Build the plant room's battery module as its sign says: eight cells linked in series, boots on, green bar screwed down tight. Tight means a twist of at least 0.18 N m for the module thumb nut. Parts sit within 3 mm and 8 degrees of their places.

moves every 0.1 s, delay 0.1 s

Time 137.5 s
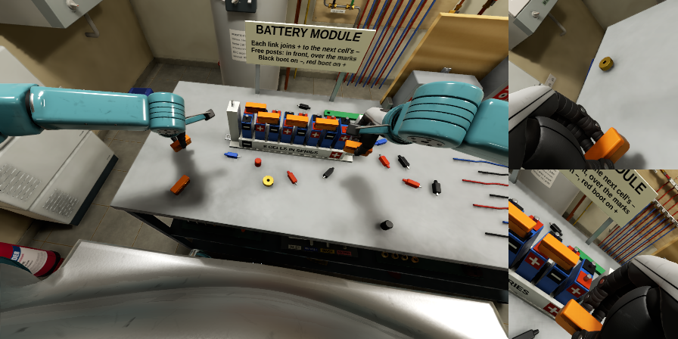C559 R564594325500600499530501596014t515531624i524560626m506560625e623548267 L445617347501600499563499423015t516467624i523437625m506438625e396547302

L545465485499516501500e521485516
L549463485499517501500e525483518
L552464489499517502500e533484520
L555468495499518502500e539484520
L558473504499518501500t501478492e542484518
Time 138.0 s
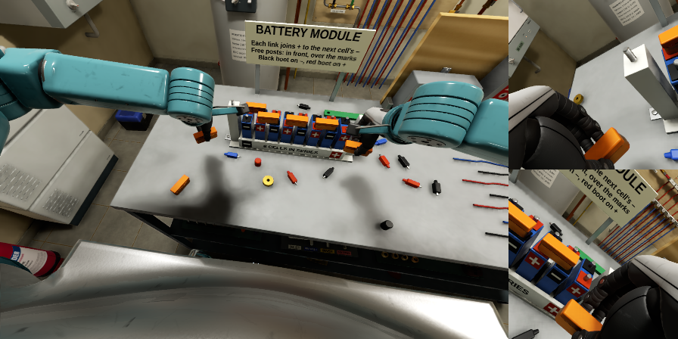C559 R564594325500600499530501596014t515531624i524560626m506560625e623548267 L469600340497600498540500408015t516467624i523437625m506438625e408540311

L559478512499518501500
L558484521499518501500
L557489528500518501500
L556492532501517501500
R500500500500500501500 L554495533501516501500e545496503
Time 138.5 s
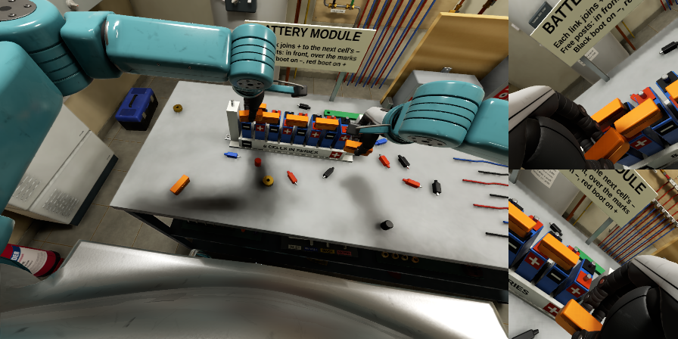C559 R564594325500600499530501596014t515531624i524560626m506560625e623548267 L499589348494600498507498400015t515467624i523437625m506438625e431534318

L548499530500514501500e541498500
L539502525501512500500e536503499
L524508516501507500500e522507498
L510513508501503500500e509508498
L502510503e502506499
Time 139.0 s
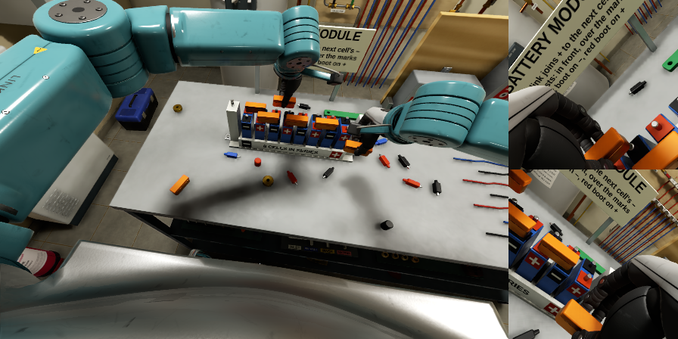C559 R564594325499600499530501596014t515531624i524560626m506560625e623548267 L522590361491600500484498401015t516467624i523437625m506438625e451534318

Le499502500
L499500500500500499500
Lt500478492
R500498500
L500500500
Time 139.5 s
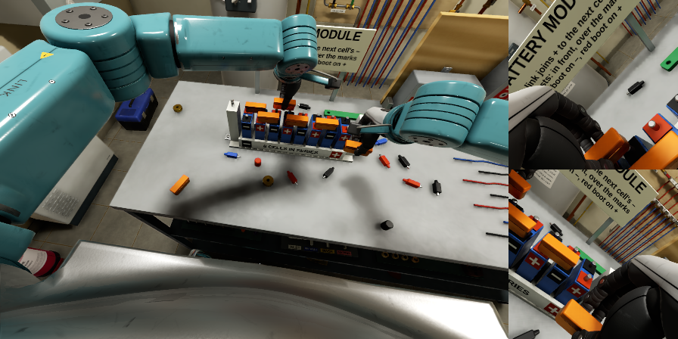C559 R564594324499600499530501596014t515531624i524560626m506560625e623548267 L523592362492600500484499401015t515467624i523437625m506438625e452536318

L500504501
L500508502
L500509501
L500508500
L500507500
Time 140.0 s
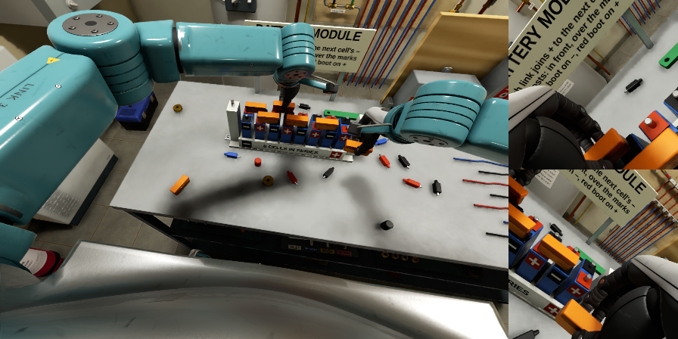C559 R564594325499600499530501596014t515531624i524560626m506560625e623548267 L523595362492600500484499401015t515467624i523437625m506438625e452538318

L500508500499500500500
L499509500
L499509500
Ri497487495m499489496 L499508500
L499509499
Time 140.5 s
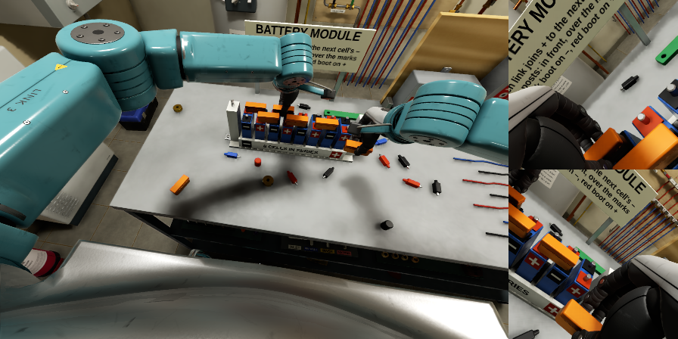C559 R564594325499600499530501596014t515531624i524560626m506560625e623548267 L523599363492600499484498401014t514467624i523438624m506438625e452540318

L499509500500500500500
hold
hold
L499505500t501483494i500507498m500509497
L500501500500500500500t500494498i500502499m500503499
L500500500t500501500i500499500m500499500
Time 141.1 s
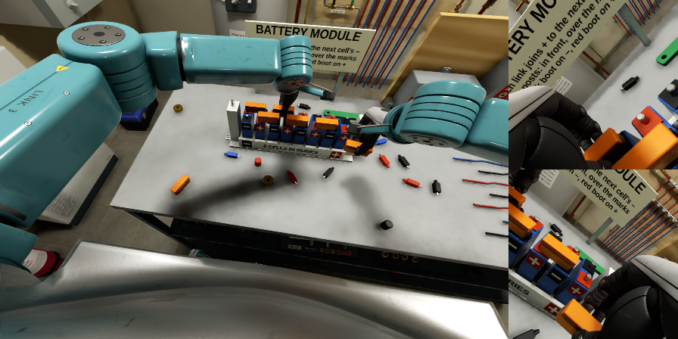C558 R564594325499600499530501596014t515531624i523560626m506560626e623548267 L523599363493600500484499401014t514467624i523438624m506438625e452541318

Lt500501500
L500500500t500501500i500498500m500498500
L500497500t500502500i500498500m500498500
L500491500t500502500i500496500m500497500
L499483500500501500500t500502500i500498500e497488501
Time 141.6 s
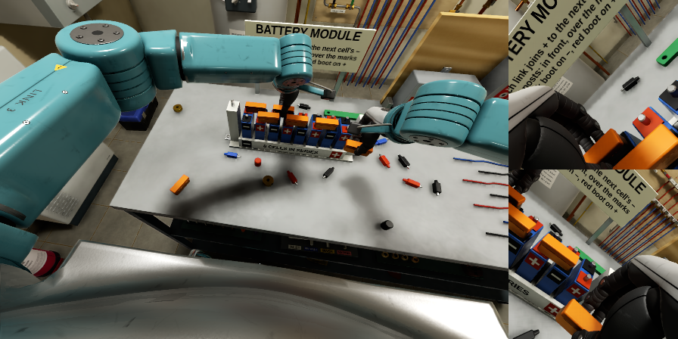C559 R564594325499600499530501596014t515531624i523560626m506560626e623548267 L523598362493600500484499401020t514471624i523435624m506435625e452540318

L496475497500504500500t501507500i500494501m500494500e491483502
R500498500 L489472493500508500500e478483502
R500493502 L473481485500519499500e451489501
R499487506 L458494476500530499500i501498500e429496497
R497486520500498499500 L448504470499537499500m501499500e420502489
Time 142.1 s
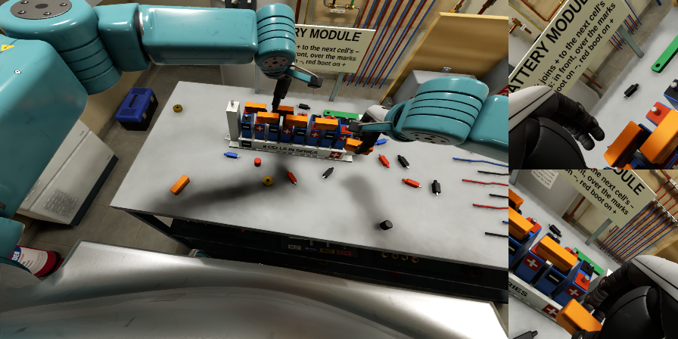C559 R564592325499600499529501596014t515531624i523560626m506560626e623548267 L515588358494600502464500407033t515477624i523429625m506429625e441534319

R497490535500496499500 L446509469498539499500e421504480
R497493549500494500500 L446512469498540499500
R497497555500494500500 L447516469498539499500
R497501551501494500500 L449519470498538499500
R498505541501495500500 L451522471498537499500
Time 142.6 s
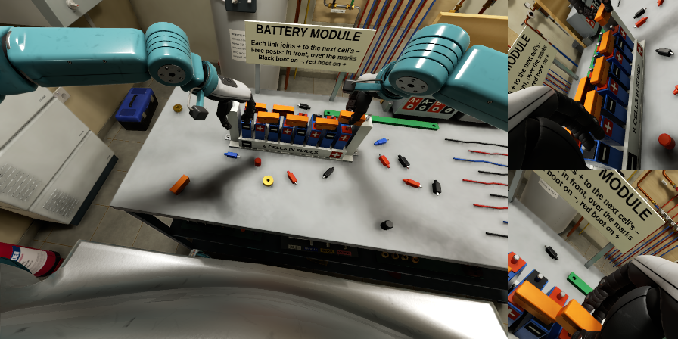C559 R563588347500600499521501598014t515531624i523560626m506560626e616546276 L488593342497600504412500452034t515478624i524428625m507428625e402535308

R500509525e490502509 L452526471498536499500
R500512511e495502504 L452528472498536500500
R500509503 L452531473498535500500
L453532473498535500500
L456531475498533500500
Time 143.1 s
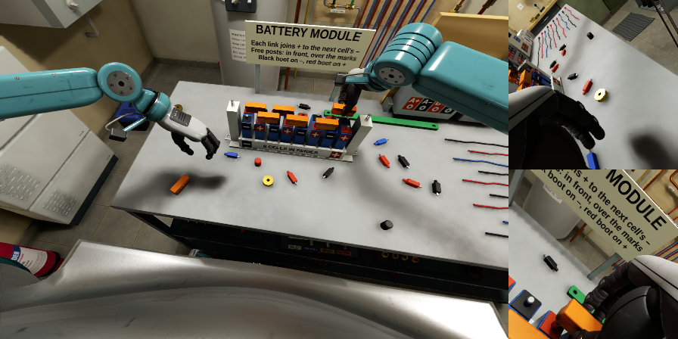C559 R563593357500600499518501598014t515531624i523560626m506560626e611547281 L465606329500600503400500509034t515478624i524428625m507428625e385542293

L461528477498529501500
L470521482498522501500
L480514488499515501500
Rt502524491m500489495 L490508495500508501500
L496503498
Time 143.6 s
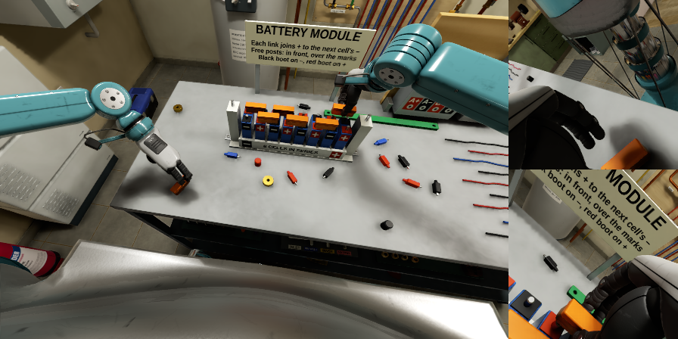C559 R563593356500600499518501598014t515531624i523560626m506560626e611547281 L447618318501600501416500554034t515478624i524428625m507428625e381546287

hold
L500500500
L501501500
L501506498
L501513497499499500500t500498500i500501500m500502500
L501517497t500495500i500504500m500504500e504503504
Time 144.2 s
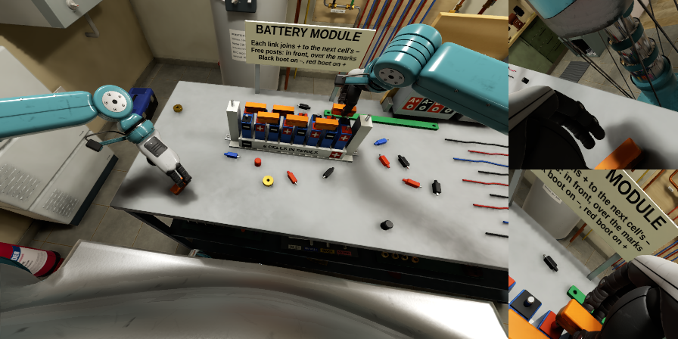C559 R563593356500600499518501598014t515531624i523560625m506560626e611547281 L446620318500600500416500554034t515478624i524428625m507428625e381546287

L501518498m500504500
L501516499t500496500i500504500m500504500
L500513499t500497500i500504500m500504500
L500507500t500497500i500504500m500504500
R500500500 Lt500497500i500504500m500504500
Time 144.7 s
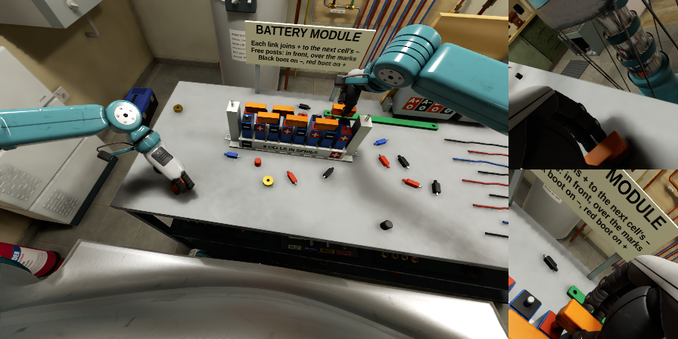C559 R563593357500600499518501598014t515531624i523560625m506560626e611547281 L447629317500600500416500554023t515472624i524434625m507434625e383549289

R500504500500499500500 L500500500t500496500i500504500m500504500
R500508500499499501500 Lt500501500i500504500m500504500
R501509500 Li500504500m500502500
R500508500 Lt500496499i499501500
R500508500 L500496500t501485496i499504499m499505498
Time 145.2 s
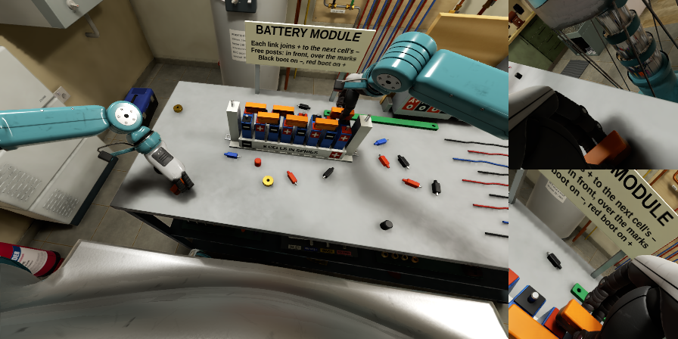C559 R563597357499600498517502598014t515531624i523560625m506560626e611549281 L447629317500600500416500554019t515472624i524439625m507438625e383549289

R500508500 L500491500t503476492i498508497m499509496
R500508500 L500484500t503475491i498511496m499511495
R500508500 L500481500i498512496m499512495
R500508500 L500482501m499512494
R500510500 L500486501
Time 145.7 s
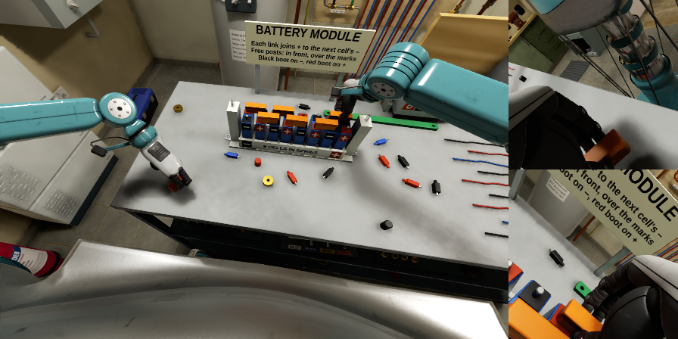C559 R563600357499600499517501598014t515530624i523559625m506559625e611551281 L447624317500600500416500554015t515468624i523438625m506439625e382547288

Lt502477492
L501497501
hold
Rt502524491i499489496m500491496
L500500501
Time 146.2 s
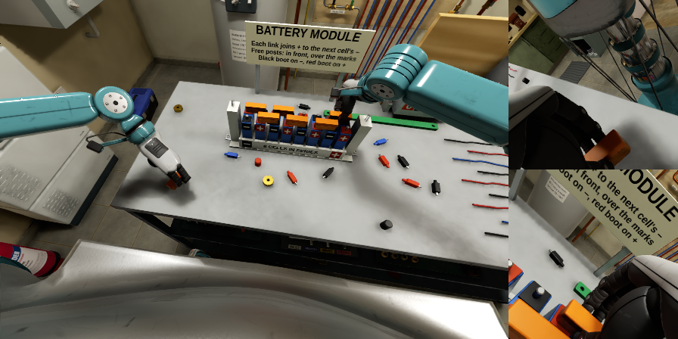C558 R563600357499600500517501598013t515530624i523559625m506558625e611551281 L447620317500600500416500554015t515468624i523439625m506439625e381546288

R500509499
R500509499
L500500502
hold
hold
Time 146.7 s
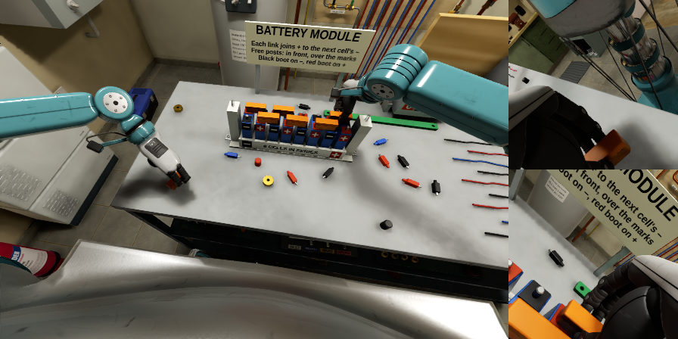C558 R563600357499600500517501598013t515530624i524558625m507558625e611551281 L447620317500600500416500554015t515468624i523439625m506439625e382546288

hold
R500505500t501514496i499494498m499495498
R500501500500500500500t500501500i500499500m500499500
R499500500t500499500i500501500m500501500
Rt500499500i500502500m500501500
R499499500t500499500i500502500m500502500
R500497500t500498500i500503500m500503500 Lt501477491m500511495
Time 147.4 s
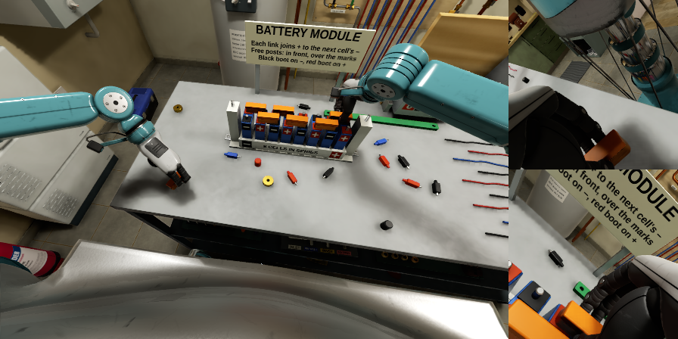C559 R563600357499600500518501598017t514527624i524560625m507560625e611551280 L447620317500600500416500554015t515468624i523439625m506439625e381546288

R500491500t501496500i500507500m500508500
R499485499500499500500t501498500i500504500m500505500
R495479495500497500500t501494500i500509500m500508500
R488477488500494500500t500497500m500506500
R474484476500488500500t500498500e504491499
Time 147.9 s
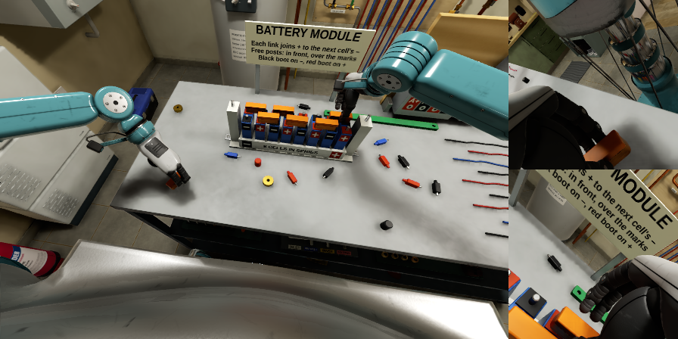C559 R562594356499600500516501599028t515524624i524566625m507567625e612549280 L447620317500600500416500554015t514468624i523439625m507439625e381546288

R462494465500482500500
R457499460500480500500
R455501461500479500500
R453506466499477500500
R451512472499475500500
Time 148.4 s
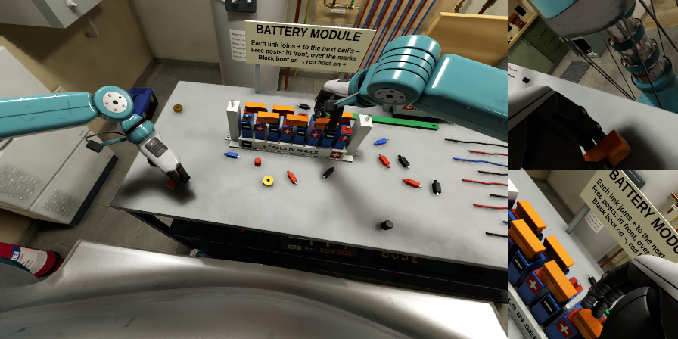C559 R543590339499600500485500599035t515521624i524571625m507572625e612547280 L447620317500600500416500554015t514468624i523439625m507439625e381546288

R449521483500473500500e480510514
R450529495500473500500e475512516
R453535506500474500500
R457538512500475501500
R464537513500479501500
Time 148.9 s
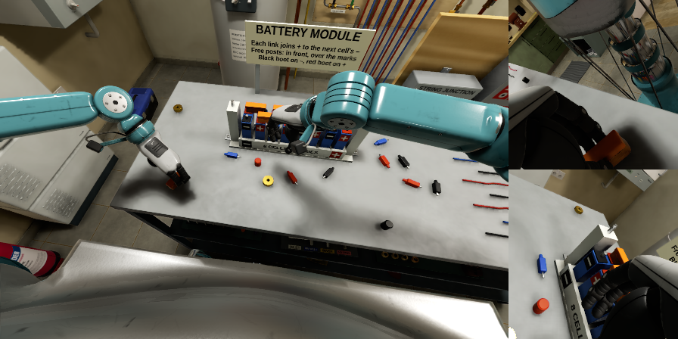C559 R517602332501600499441501581035t515521624i524571625m507572625e600553288 L447620317500600500416500554015t514468624i523439625m507439625e381546288

R472534512501484500500
R484528508501490500500
R494521503
R499510501500499501500
hold
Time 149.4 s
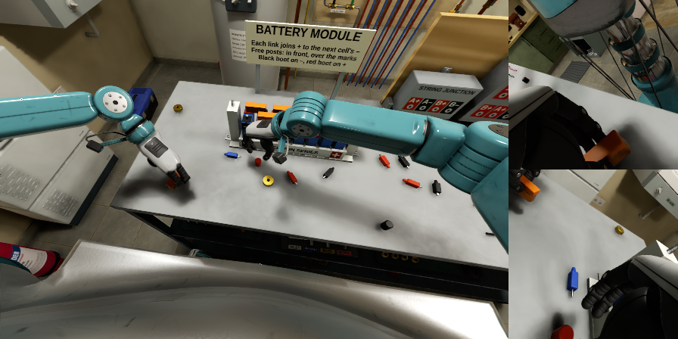C559 R505618337501600500423501563035t515521624i524571625m507572625e589560292 L447620317500600500416500554015t514468624i523439625m507439625e381546288

Lt502478492i498512495
hold
hold
hold
R501501500
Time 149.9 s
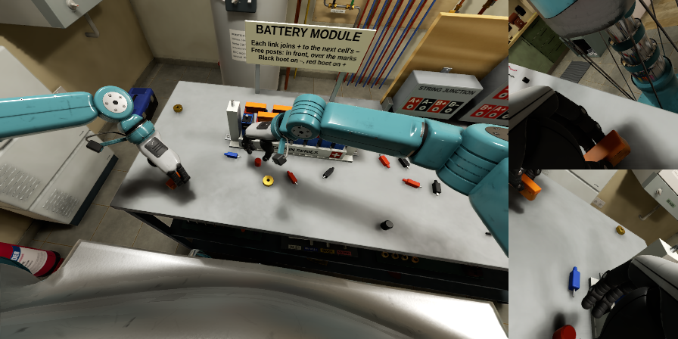C559 R504618337500600500422500563035t515521624i524571625m507572625e589561291 L447620317500600500416500554015t514468624i523439625m507439625e381546288

hold
hold
hold
R500506500
R499513500t500503500i500498500m500498500
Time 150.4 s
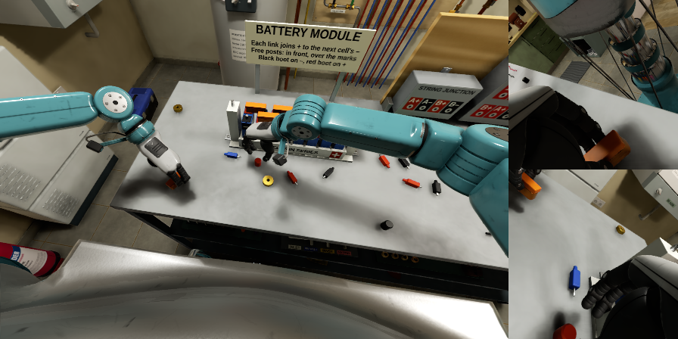C559 R505619337500600500422500563035t515521624i524571625m507572625e589561291 L447620317500600500416500554015t514468624i523439625m507439625e381546288

R499518500t500505500i500496500m500495500
R500518500t500505500
R501515500t500504500i500496500m500495500e497504499
R500511500t500504500i500496500m500495500
R500506500t500504500i500496500m500495500
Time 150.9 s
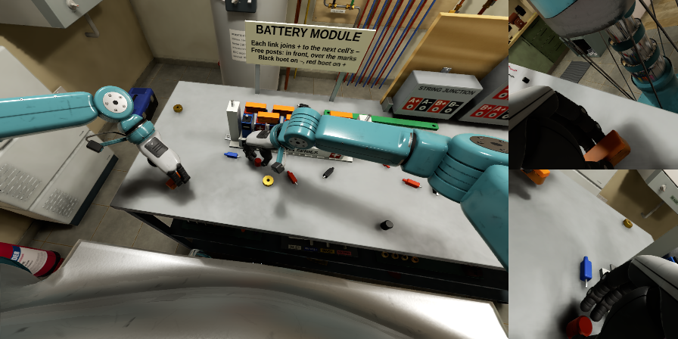C559 R504627337500600500422500563026t515526624i524568625m507567625e587565290 L447620317500600500416500554015t514468624i523439625m507439625e381546288

Rt500504500i500496500m500495500
Rt500504500i500496500m500495500
R500500500t500504500i500496500m500495500
Rt500499500i500496500m499500500
R500500500t500501499i499500500m499499499
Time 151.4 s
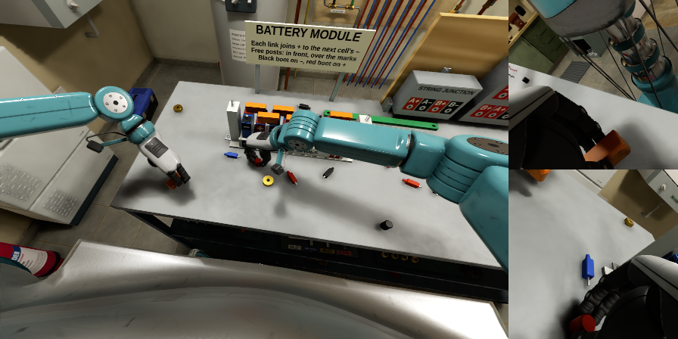C559 R504628337500600500422500563016t515530625i524562625m507561626e587565290 L447620317500600500416500554015t514468624i523439625m507439625e381546288

R500496500t500508498i499498499m499496498
R500490500t501514496i499496498m500493497
R500484500t501512497m500494498
R500482500
R500484500
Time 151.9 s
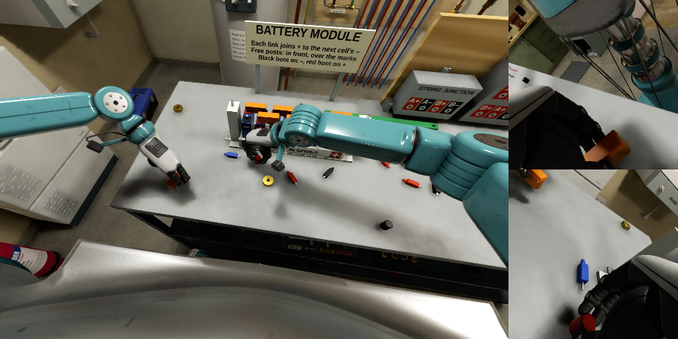C559 R504624337500600500422500563014t515532624i524561625m506560625e588564291 L447620317500600500416500554015t514468624i523439625m507439625e381546288

R500488500t501511497
R500493500
Rt501512497m500494498
Ri499495499
Rm500493497
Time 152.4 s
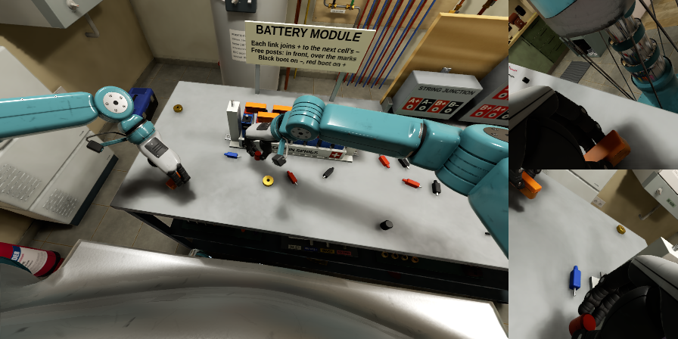C559 R504619337500600500422500563014t516532624i524561625m506561625e588561291 L447620317500600500416500554015t514468624i523439625m507439625e381546288

R502500500
R508496499500496500500t500513496
R516492499500491500500i499494498
R529486499500483500500m499492497
R540481498500477500500t501514496
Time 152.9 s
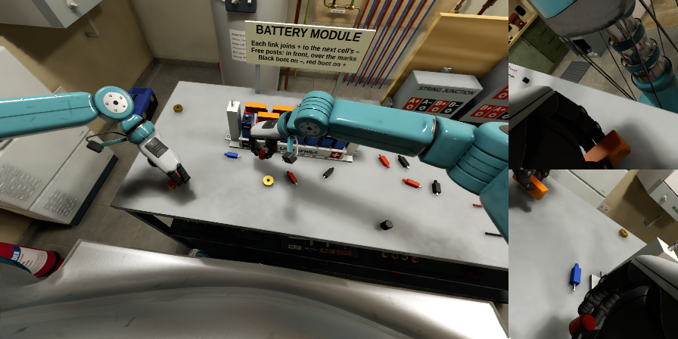C559 R509617337500600500417500556014t515532624i524561625m507561625e592559291 L447620317500600500416500554015t514468624i523439625m507439625e381546288

R548476498500473500500t501515495
R552473497500470500500
R554472497499468500500
R554472497499468500500 Li499511496m499512494
R554472497499468500500
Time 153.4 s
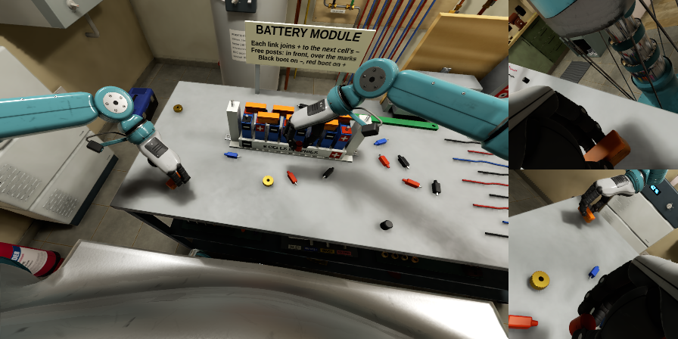C559 R535604335500600500400500507013t515532624i524561625m506560625e606551285 L447620317500600500416500554015t514468624i523439625m507439625e381546288

R555472497499468500500
R555472497499468500500e502483503
R554473497499468500500e499482504
R550475497499470500500e496483506
R544478497499474499500
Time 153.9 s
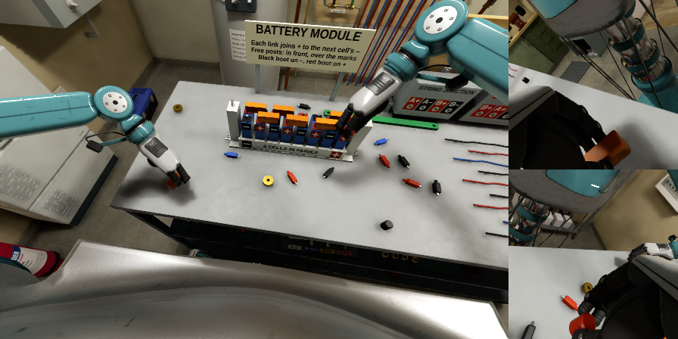C559 R563589334499600500412499452013t515532624i524561625m506560625e609544284 L447620317500600500416500554015t514468624i524439625m507439625e381546288

R533483498499481499500
R521489499499487499500
R510495499
hold
hold
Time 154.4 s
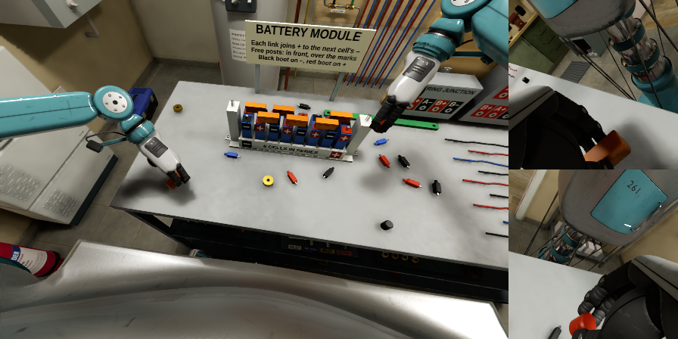C559 R576583333499600499427498431013t515532624i524561625m506560625e607539286 L447620317500600500416500554015t514468624i524439625m507439625e381546287

R501500500500500499500
B500499500
B498492499
B494478498
B491464498
B488453497
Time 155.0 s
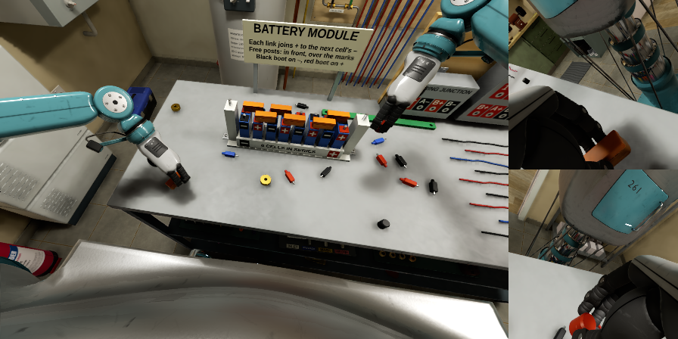C559 R576583333500600498427499431013t515532624i524561625m506560625e608539285 L447620317501600499416501554015t514468624i524439625m507439625e383546287

B486447496
B486448496
B488454497
Rt501514496m500491496 B491465498
B495479499
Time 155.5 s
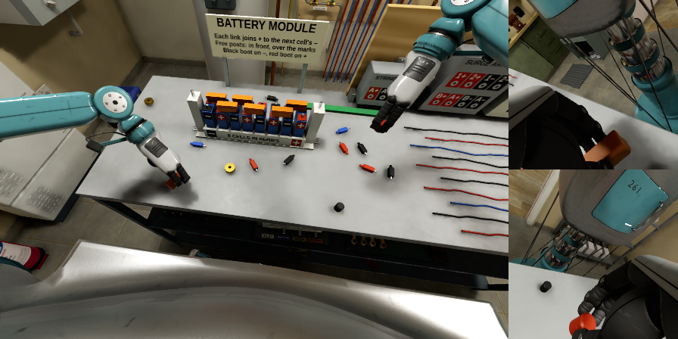C559 R576583333500600499427499431013t515532624i524561625m506560625e606539286 L447620317500600500416500554015t514468624i524439625m507439625e381546288

B498493499
Lt503478492m499513494
hold
hold
hold
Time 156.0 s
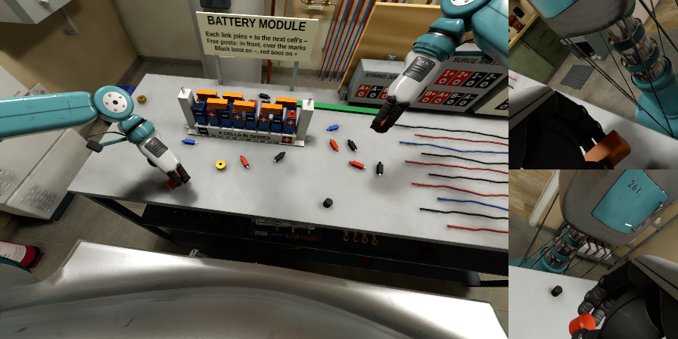C559 R576583333500600499427499431013t516532624i524561625m507560625e608539286 L447620317500600500416500554015t515468624i524439625m506439625e382546287

hold
hold
hold
hold
L506494505500495500500
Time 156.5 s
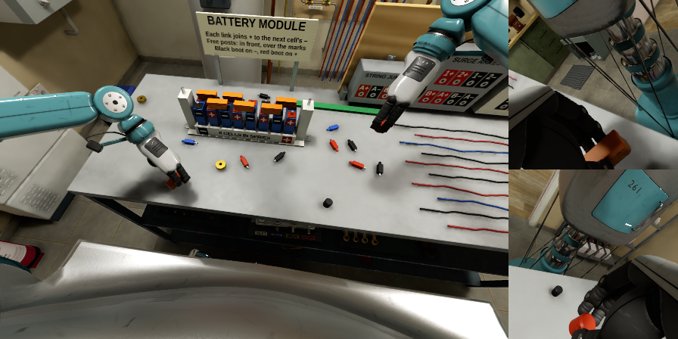C559 R576583333500600499427499431013t516532624i524561625m507560625e607539286 L447620317500600500416500554015t515468624i524439625m506439625e381546288

L512487512500488500500
L521479521500479500500
L529472528500472500500
L534467533500467500500
L537464535501465500500
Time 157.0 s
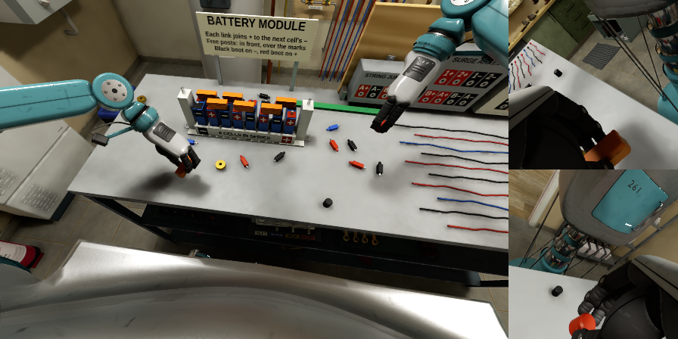C559 R576583333500600499427499431013t516532624i524561625m507560625e607539286 L453614324500600499406500534015t515468624i524439625m506439625e383544290

L539465537501463499500e515483519
L540467538500461499500
L541471539500460499500
L542474540501459500500
L543478542501457500500
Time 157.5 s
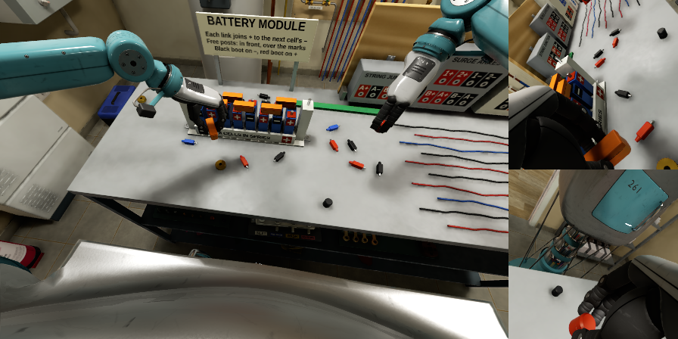C559 R576583333500600499427499431013t516532624i524561625m507560625e607539286 L476595345500600500408500461015t515468624i524439625m506439625e392536300

L544482543501456500500
L545485544501456500500e562490530
L543489543501457500500e571491526
L535499534501465500500
L525510524502475500500
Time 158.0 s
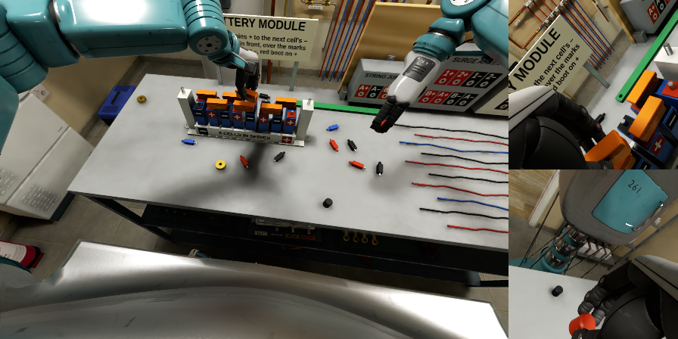C559 R576583333500600499427499431013t516532624i524561625m507560625e607539286 L497586365500600500454500411015t515468624i524439625m506439625e422531316

L512517513501485500500
L504517506
L500511502501498501500
hold
hold
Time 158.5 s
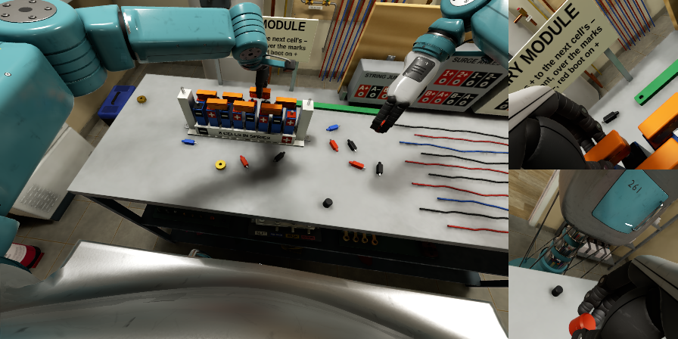C559 R576583333500600499427499431013t516532624i524561625m507560625e607539286 L506592374500600501485501401015t515468624i524439625m506439625e436535319

hold
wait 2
L499499499
hold
hold
L500499499
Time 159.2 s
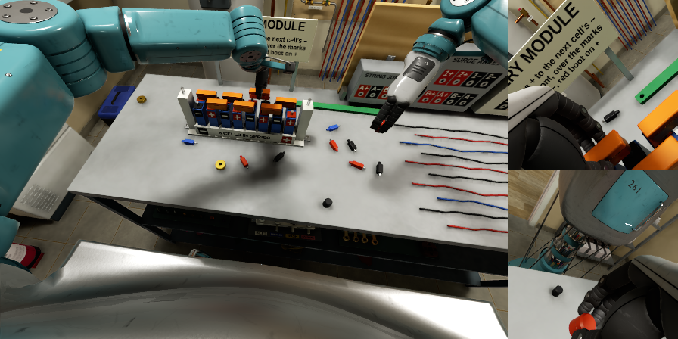C559 R576583333500600499427499431013t516532624i524561625m507560625e607539286 L506593374500600501486501401015t515468624i524439625m506439625e435535319

hold
hold
L500503501499499500500
L499508503
L500510502
L500508501
